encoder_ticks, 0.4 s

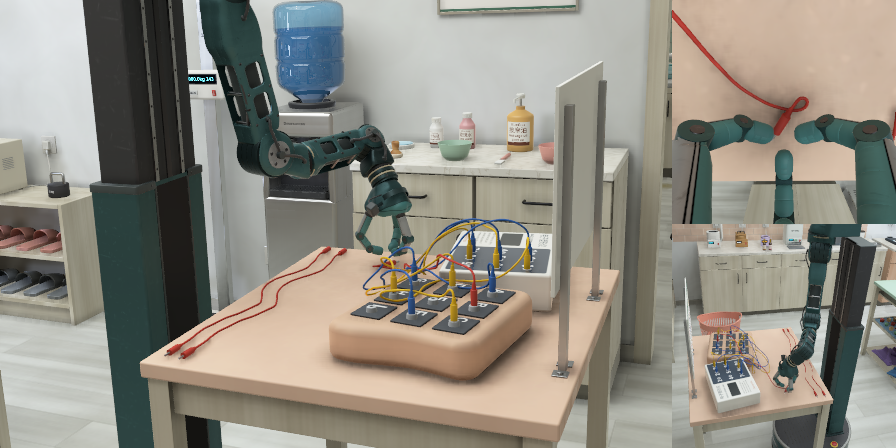R joints -64 6 88 -40 -96 -89, 289 264 25, 0 0 -100, -86 51 0, 24, tips 0 -20 137, 18 10 136, -17 10 136. Torso joints 794. Base. Camera 912 -1449 552, -39 89 -24, 92 39 -4
1325,2119,3045,1593,958,1031,24,0,-20,137,18,10,136,-17,10,136,794,0,0,2048

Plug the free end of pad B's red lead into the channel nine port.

1323,2120,2985,1596,1009,1064,24,0,-20,137,18,10,136,-18,10,136,795,0,0,2048
